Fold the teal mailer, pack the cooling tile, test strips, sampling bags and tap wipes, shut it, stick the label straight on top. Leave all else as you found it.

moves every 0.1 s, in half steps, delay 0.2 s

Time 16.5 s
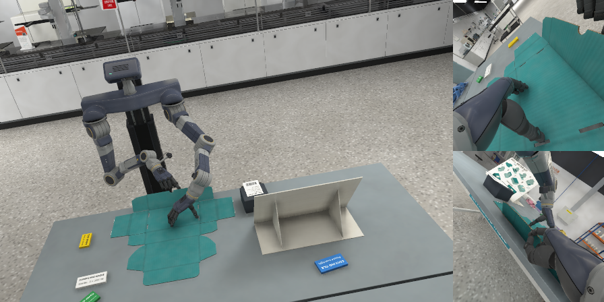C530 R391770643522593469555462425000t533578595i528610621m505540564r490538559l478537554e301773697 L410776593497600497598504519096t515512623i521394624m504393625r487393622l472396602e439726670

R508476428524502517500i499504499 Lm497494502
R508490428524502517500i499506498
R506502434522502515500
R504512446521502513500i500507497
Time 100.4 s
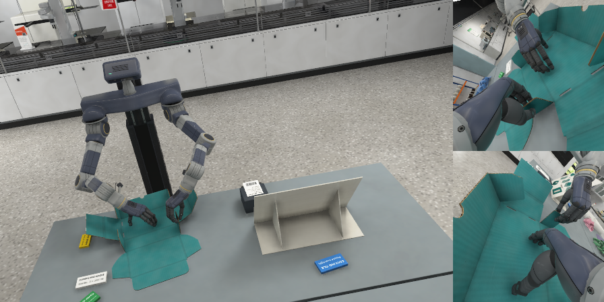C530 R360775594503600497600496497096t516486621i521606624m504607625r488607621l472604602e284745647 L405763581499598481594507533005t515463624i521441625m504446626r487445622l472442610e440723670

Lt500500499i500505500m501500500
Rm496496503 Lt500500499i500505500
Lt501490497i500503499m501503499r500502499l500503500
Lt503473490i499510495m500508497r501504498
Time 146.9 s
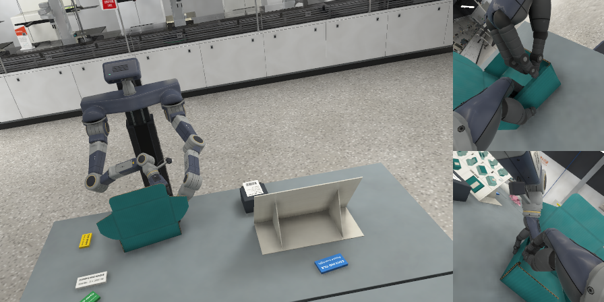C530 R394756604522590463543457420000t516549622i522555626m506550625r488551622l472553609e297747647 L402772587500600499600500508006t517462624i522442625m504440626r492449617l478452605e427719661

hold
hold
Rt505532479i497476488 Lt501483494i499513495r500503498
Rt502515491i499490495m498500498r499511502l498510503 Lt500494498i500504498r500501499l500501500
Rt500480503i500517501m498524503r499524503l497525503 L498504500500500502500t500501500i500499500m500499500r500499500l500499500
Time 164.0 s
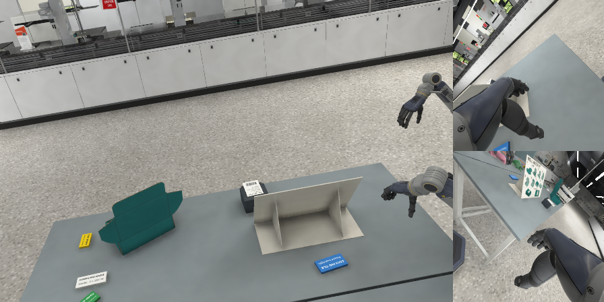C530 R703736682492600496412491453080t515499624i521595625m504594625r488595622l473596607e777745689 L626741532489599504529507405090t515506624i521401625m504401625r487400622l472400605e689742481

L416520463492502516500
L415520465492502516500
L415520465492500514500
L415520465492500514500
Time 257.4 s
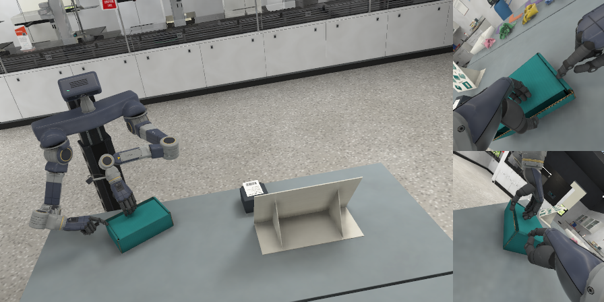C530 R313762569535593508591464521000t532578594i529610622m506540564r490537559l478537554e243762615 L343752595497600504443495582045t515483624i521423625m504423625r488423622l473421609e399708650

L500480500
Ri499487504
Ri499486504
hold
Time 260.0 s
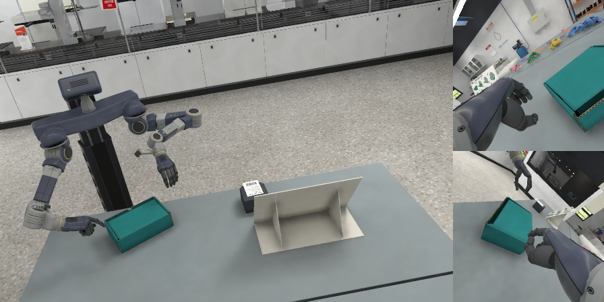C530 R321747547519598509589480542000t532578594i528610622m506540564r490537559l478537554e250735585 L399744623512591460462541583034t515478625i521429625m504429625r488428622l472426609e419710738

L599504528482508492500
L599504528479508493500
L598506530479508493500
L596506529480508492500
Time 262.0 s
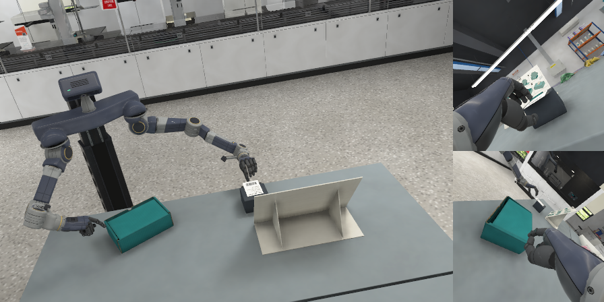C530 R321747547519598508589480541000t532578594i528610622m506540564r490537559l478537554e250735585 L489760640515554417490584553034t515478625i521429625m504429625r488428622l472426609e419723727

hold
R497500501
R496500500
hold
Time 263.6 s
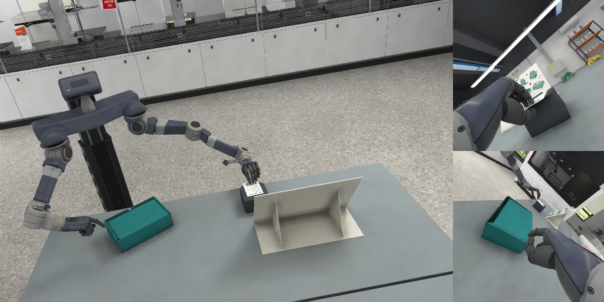C530 R320747547519598508589480541000t532578594i528610622m506540564r490537559l478537554e250735585 L491760630515554417490584553007t515464625i521443626m504442626r488441622l472440610e421724717

Lt500496499i500502499m500501499r500506500l500506500
Lt500495498i500506498m500502498r500506500
Lt501492497i500508498m500503498
Lt501491497r500503499
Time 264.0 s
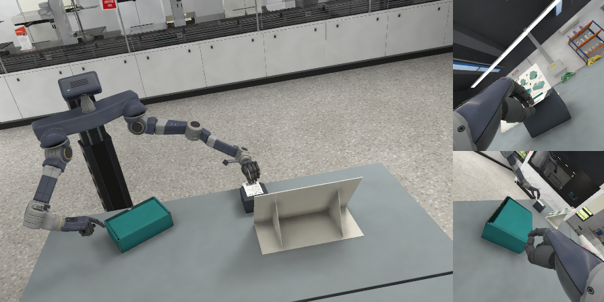C530 R320747547519598508589480541000t532578594i528610622m506540564r490537559l478537554e250735585 L491760630515554417490584553002t515461625i521444626m504443626r487446623l472447610e421724717

Lt501490496r500504498l501501500
Lt501488496i499507498m501503499
Lr501504498
L497496501t501489496
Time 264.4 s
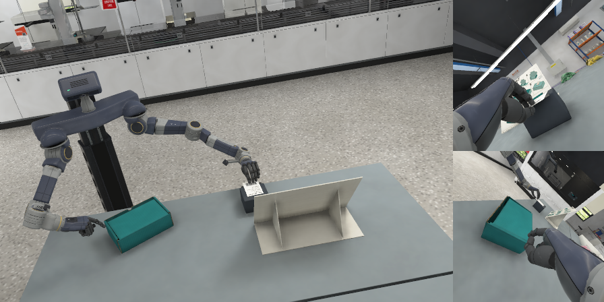C530 R320747547519598508589480541000t532578594i528610622m506540564r490537559l478537554e250735585 L491760630516554417491584553000t515460624i521445626m504444625r487447622l473448610e421724717

L497486501
L498472504
L497456507
L496434514i500507497r500501500
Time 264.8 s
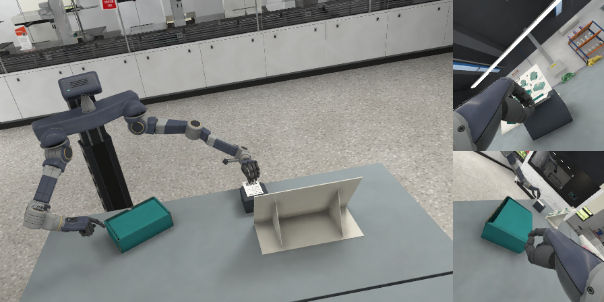C530 R321747547519598508589480541000t532578594i528610622m506540564r490537559l478537554e250735585 L491757629515554417490584553000t515458624i521446626m504445625r488449622l473449610e422722719

L495420517
L493416521
L493424521t502493498r500501500
L495454513
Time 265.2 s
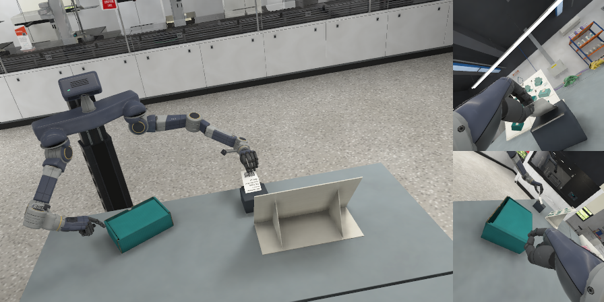C530 R320747547519598508589480541000t532578594i528610622m506540564r490537559l478537554e250736585 L491741633515555418490584554000t515457623i521447625m504445625r488450621l473449610e422713729

hold
L498498499
hold
hold
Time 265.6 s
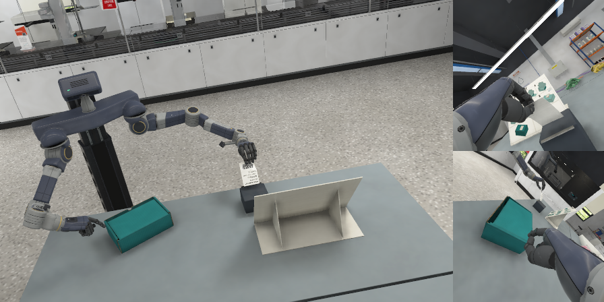C530 R321747547519598508589480541000t532578594i528610622m506540564r490537559l478537554e250735585 L490735635515555418490584554000t515457623i521447625m504445625r488451621l473449610e421710732

hold
L497496503
L495496502
L496496500
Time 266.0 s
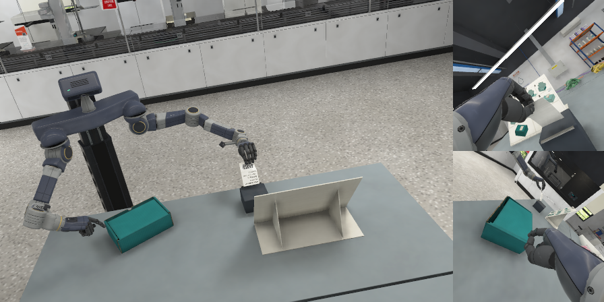C530 R320747547519598508589480541000t532578594i528610622m506540564r490537559l478537554e250735585 L490735635515554418490584554000t515457623i521447625m504445625r488451621l473449610e421710732

hold
hold
L457492484500498500500e488492530
L414486468500494500500e477498555
L397484466498492499500e469512559
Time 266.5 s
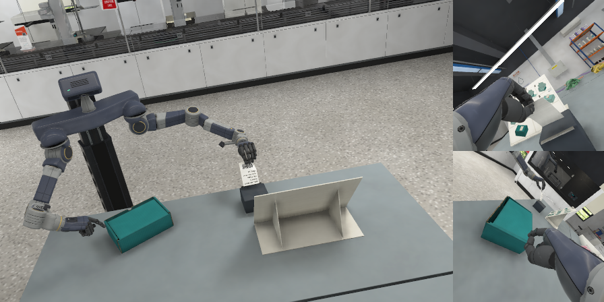C530 R321747547519598508589480541000t532578594i528610622m506540564r490537559l478537554e250736585 L489735634516554418490584554000t515457623i521447625m504445625r488451621l473449610e420709735

L396486468498492499500
L397490466498494499500
R500500500 L398492464498494499500
L399494467498492499500
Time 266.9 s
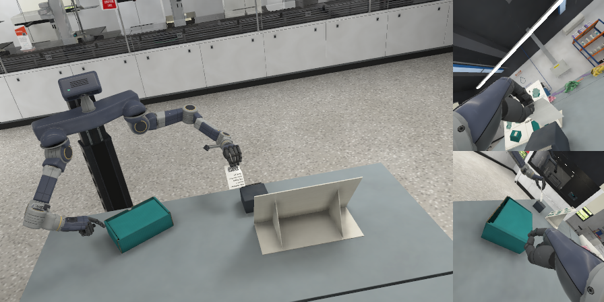C530 R320747547519598508589480541000t532578594i528610622m506540564r490537559l478537554e250735585 L467732626521554418487584552000t515457623i521447625m505445625r488451621l473449610e413715746

L398496468498490499500
L396498470500490500500
L396498470500490500500
L398498468498490499500
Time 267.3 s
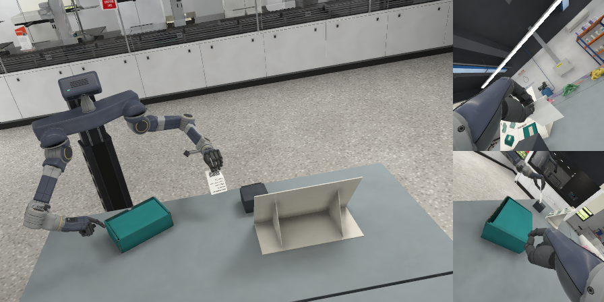C530 R321747547519598508589480541000t532578594i528610622m506540564r490537559l478537554e250735585 L445731619527553419484585550000t515457623i521447625m505445625r488451621l473449610e404734747

L398500468498490499500t503494498i499508497r500501500
L398500468498490499500
L398498468498490499500
L398500468500490500500
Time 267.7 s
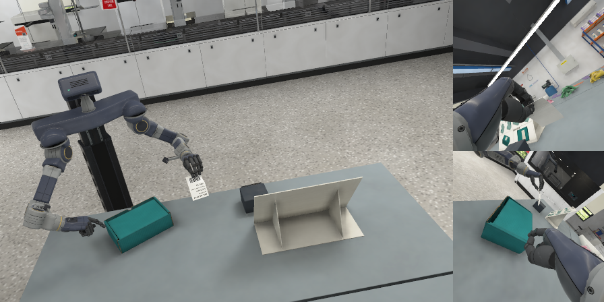C530 R320747547519598508589480541000t532578594i528610622m506540564r490537559l478537554e250735585 L422731612534552422480585548000t515457623i521447625m505445625r488451621l473449610e386759734

R501498503 L398502470500490500500e377554425
R507500505 L398502470500490500500e386534440
R516500509 L400498469498490499500e423516455
R520502510 L400498469498490499500
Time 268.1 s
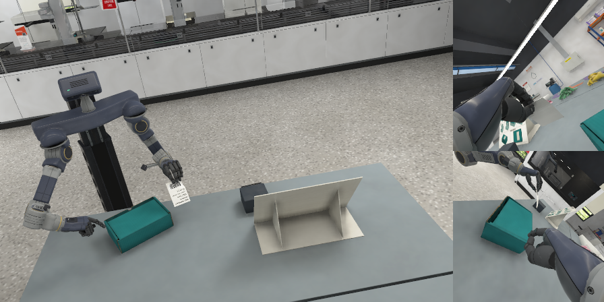C530 R321747547519598508589479541000t532578594i528610622m506540564r490537559l478537554e251735585 L400731605540552424476586546000t515458623i521447625m505445625r488452621l473449610e359772718

R520502510 L401502467498490499500
R520502510 L405504463498492499500
R520502510 L408508455498494499500
R518500510 L412514450500494500500
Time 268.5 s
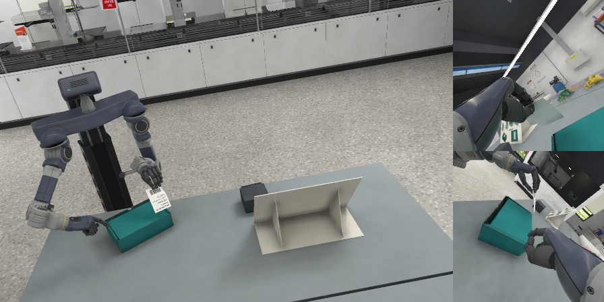C530 R325748549519598508589480541000t532578594i528610622m506540564r490537559l478537554e253736585 L377731597546551427473586543000t515458623i521447625m505445625r488452621l473449610e347773709

R518500508 L421516450501496498500
R512500507 L452508469499498497500
L486502492
L503500503
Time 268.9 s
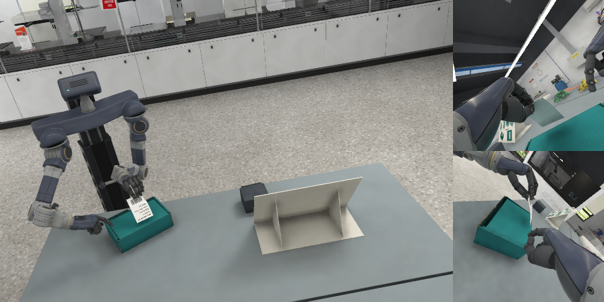C530 R329748550519598508589479541000t532578594i528610622m506540564r490537559l478537554e255737585 L359734586549550429472586542000t515458623i521447625m505445625r488452621l473449610e330770702

hold
hold
hold
L503500503
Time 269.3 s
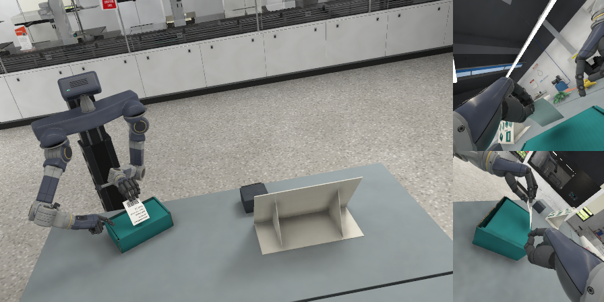C530 R329748550519598508589480541000t532578594i528610622m506540564r490537559l478537554e254737585 L359735586549550429472587541000t515458623i521447625m505445625r488452621l473449610e331770702

R501496503 L505500504
hold
hold
hold
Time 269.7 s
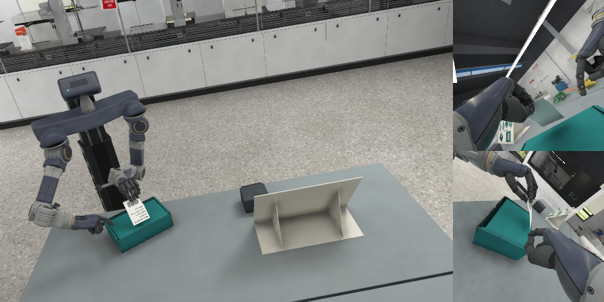C530 R329748550519598508589479541000t532578594i528610622m506540564r490537559l478537554e254736585 L359735586549550429472587541000t515458623i521447625m505445625r488452621l473449610e331770702

R519502517 L497512507
R539504531 L493526512500498500500
R548504535500500500500 L495528513
R548504535 L495524513
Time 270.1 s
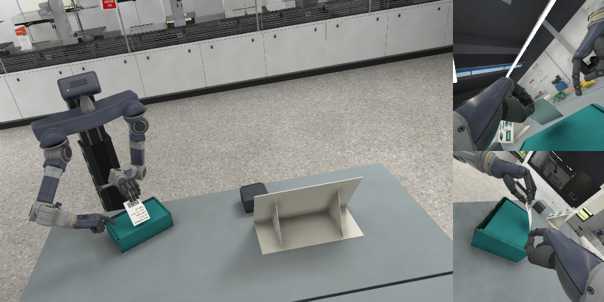C530 R333749553519598508589479541000t532578594i528610622m506540564r490537559l478537554e256738585 L358738587550550429472587541000t515458623i521447625m505445625r488452621l473449610e334771704

R546504534e514504502 L493524512
R544504534 L490524513
R544502534 L489526515
R543506533 L491526516
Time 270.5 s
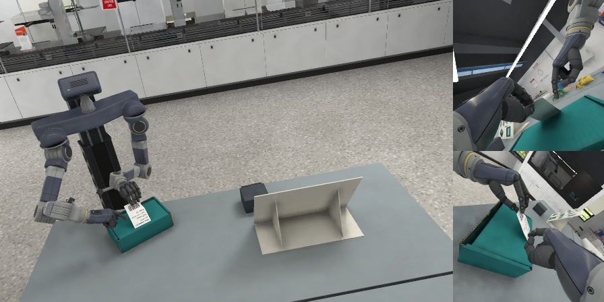C530 R344750560519598508589479541000t532578594i528610622m506540564r490537559l478537554e260739586 L357743589550550429472587541000t515458623i521447625m505445625r488452621l473449610e340772708

R529520525 L494524515
R512532514 L494522510
R502534505 L494518508
R499530502 L497512507
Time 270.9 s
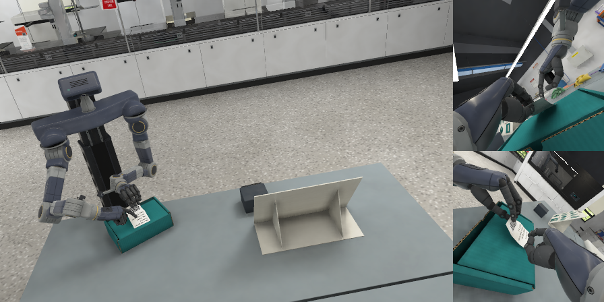C530 R350754565519598508589479541000t532578594i528610622m506540564r490537559l478537554e263742588 L355749592550550429472587541000t515458623i521447625m505445625r488452621l473449610e346773710

R499524502 L498506504
R501520503
R499516502
R499516502
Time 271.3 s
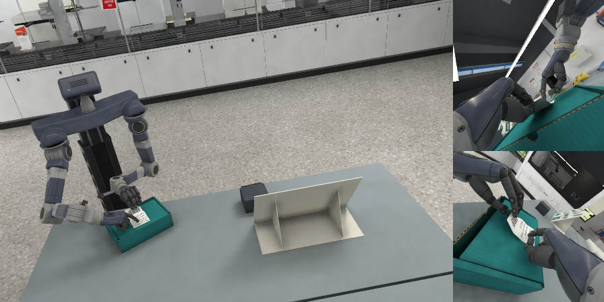C530 R350760565519598509589479541000t532578594i529610621m506540564r490537559l478537554e263745590 L355751592550550429472587541000t515458623i521447625m505445625r488452621l473449610e348773710

R501514503i500499500
hold
Ri500496501
Ri500495502
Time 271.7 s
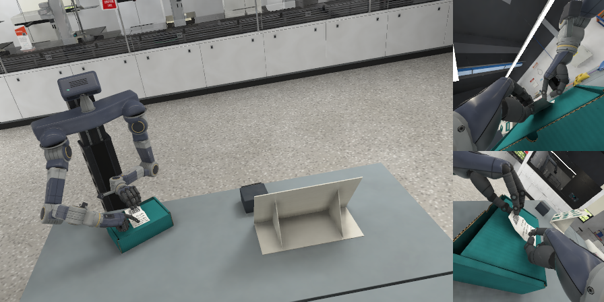C530 R350761565521597509588477541000t532578594i529614620m506540564r490537559l478537554e263746591 L355751592550550429472587541000t515458623i521447625m505445625r488452621l473449610e348773710

hold
R500502504 L499498502500498500500
R500496504 L499498502500496500500
R501496503i500494503 L497500501500492500500
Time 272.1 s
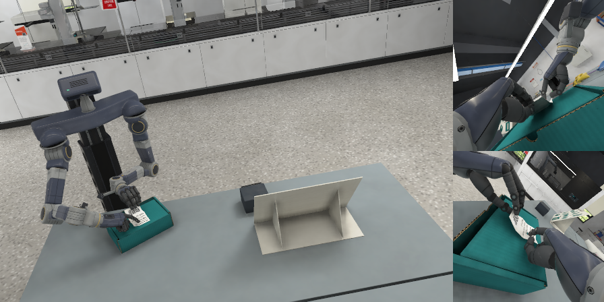C530 R350761565521597509588477541000t532578594i529613620m506540564r490537559l478537554e263746591 L354751592550550430471587541000t515458623i521447625m505445625r488452621l473449610e347773710

Ri499494503 L496500500500492500500
Ri499494502 L494498498500492500500
Ri499495502 L494498498500492500500
L496498500
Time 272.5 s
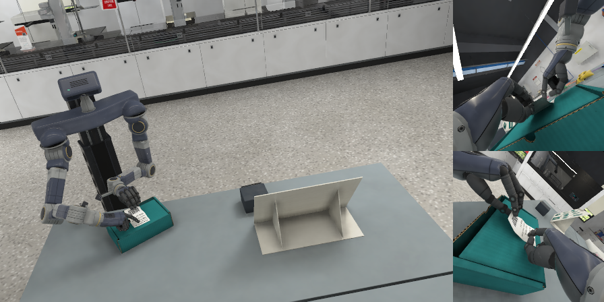C530 R350760565520598509588478541000t532578594i529610622m506540564r490537559l478537554e263745590 L354751592555550433469587539000t515458623i521447625m505445625r488452621l473449610e341773709

Ri500495501
Ri500496501
Ri499495501
Lt502495499i500506498m500501500
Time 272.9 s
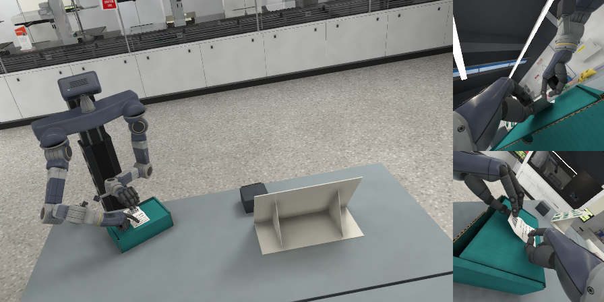C530 R350760565520598509588478541000t532578594i529610621m506540564r490537559l478537554e263745590 L353751592556550434468587539000t515458623i521447625m505445625r488452621l473449610e339772708

R499510502 Lt501498500i500502500
R499516502 Lt500501500i500499500m500499500r500499500l500499500
Ri499494502 Lt500502500i500498500m500498500r500497500l500497500
R499512502 Lt500504500i500497500m500496500r500496500l500496500
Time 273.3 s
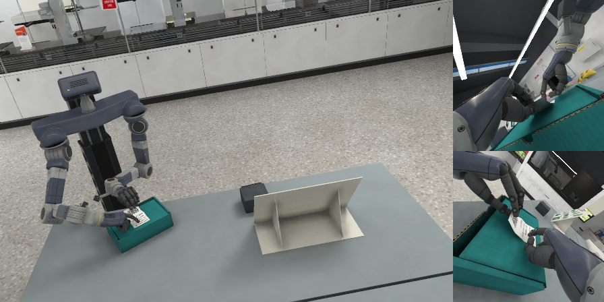C530 R350761565521597509588478541000t532578594i529611620m506540564r490537559l478537554e263746591 L353751592556550434468587539000t515458624i521446626m505445626r488452621l473449610e339772708

L496500509t500504500i500495500m500495500r500495500l500495500
L489500521t500507500i500494500r500492500l500490500
Ri499493503 L481498531t500507500r500491500l499491500
L472492540t499505500r500493500l500494500
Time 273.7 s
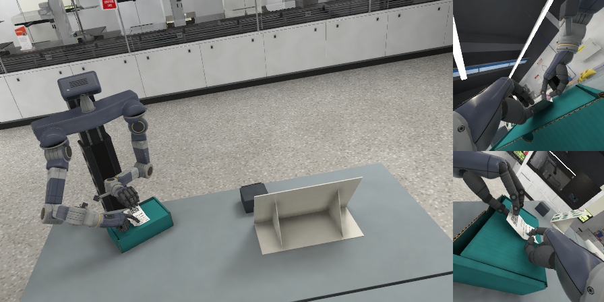C530 R350761565521597510588477541000t532578594i531613619m506540564r490537559l478537554e263746591 L352751594556550434468586539009t516465624i521441626m504440625r488445621l473442610e341773709

L471482549501502503500t499503500
Ri495491504 L475474550505504504500
Ri495490504 L490470535514510508500t499499500
Ri495489505 L505470513521514513500t500498500
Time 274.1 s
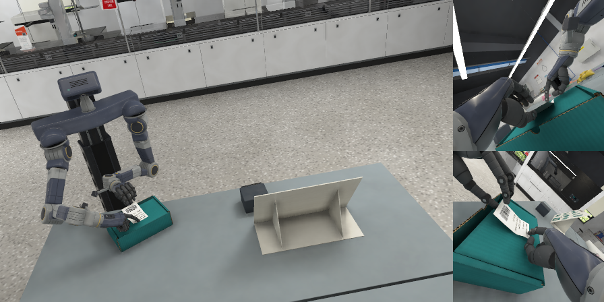C530 R350762566521597510588477542000t532578594i532614619m506540564r490537559l478537554e263746591 L347748603554552434468586540016t515470625i521439626m504439625r488439621l473436610e349773711

Ri495488505 L510472502524518516500
Ri494487505 L511472500524518516500e446496499
Ri494486505 L513472501524518516500
L510474502522518516500
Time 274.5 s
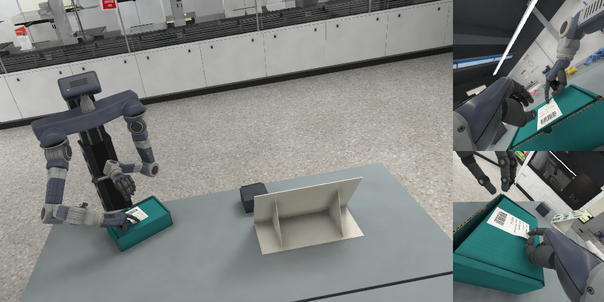C530 R350761566521597510588477542000t532578594i531613620m506540564r490537559l478537554e263746591 L348742605539568438465573558014t515468625i521439626m504439625r488439621l473436610e344773711

Ri494486505 L508482501512510507500
Ri494486505
Ri494485504
hold
